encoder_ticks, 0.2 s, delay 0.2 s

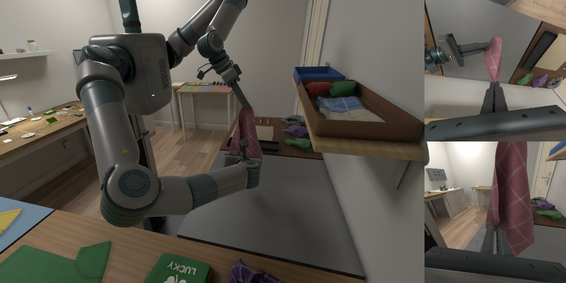R joints 51 45 -80 98 -41 50 -84, 464 -34 928, -28 91 -29, 96 24 -17, 8. L joints 126 2 -115 125 -92 74 -40, 495 -2 1129, 46 19 -87, -37 93 0, 2. Torso joints 793. Camera 591 -769 1377, -27 85 -46, 96 28 -5
2624,2555,1133,3168,1578,2616,1094,8,3483,2065,735,3470,1002,2890,1597,2,793

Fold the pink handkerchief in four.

2623,2555,1133,3167,1579,2617,1093,9,3483,2066,735,3470,1002,2890,1597,3,793
